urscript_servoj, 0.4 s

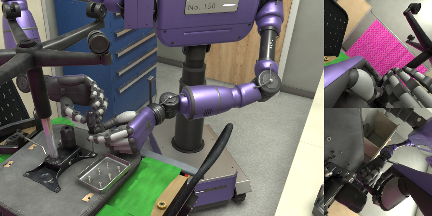R joints 1 119 -60 119 -124 -73 103, 537 -625 901, 99 16 -4, -16 99 -1, 24, tips 25 61 216, 37 111 220, 7 111 220, -22 104 212, -48 108 191. L joints 59 -17 -90 73 -24 -29 161, 549 -612 837, -17 -97 -14, -98 17 0, 6, tips 20 -62 216, 30 -110 218, 11 -79 110, -18 -75 98, -39 -73 89. Torso joints 328. Camera 1647 -705 1605, -81 26 -52, 29 96 2
servoj([0.0160, 2.0818, -1.0537, 2.0703, -2.1619, -1.2697, 1.8017]) # right
rq_move(218) # right
set_thumb([0.025, 0.061, 0.216]) # right
set_index([0.037, 0.111, 0.220]) # right
set_middle([0.007, 0.111, 0.220]) # right
set_ring([-0.022, 0.104, 0.212]) # right
set_little([-0.048, 0.108, 0.191]) # right
servoj([1.0244, -0.3050, -1.5663, 1.2817, -0.4151, -0.5023, 2.8153]) # left
rq_move(245) # left
set_thumb([0.020, -0.062, 0.216]) # left
set_index([0.030, -0.110, 0.218]) # left
set_middle([0.011, -0.079, 0.110]) # left
set_ring([-0.018, -0.075, 0.098]) # left
set_little([-0.039, -0.073, 0.089]) # left
set_torso([0.328])

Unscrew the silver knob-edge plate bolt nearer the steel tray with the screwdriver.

servoj([0.0118, 2.0767, -1.0518, 2.0645, -2.1691, -1.2704, 1.8097]) # right
rq_move(241) # right
set_thumb([0.035, 0.084, 0.208]) # right
set_index([0.035, 0.094, 0.215]) # right
set_middle([0.008, 0.101, 0.216]) # right
set_ring([-0.022, 0.105, 0.212]) # right
servoj([1.1003, -0.2908, -1.5630, 1.1860, -0.2708, -0.2090, 2.7411]) # left
rq_move(252) # left
set_thumb([0.019, -0.066, 0.215]) # left
set_middle([0.011, -0.079, 0.109]) # left
set_ring([-0.017, -0.075, 0.098]) # left
set_little([-0.040, -0.073, 0.089]) # left
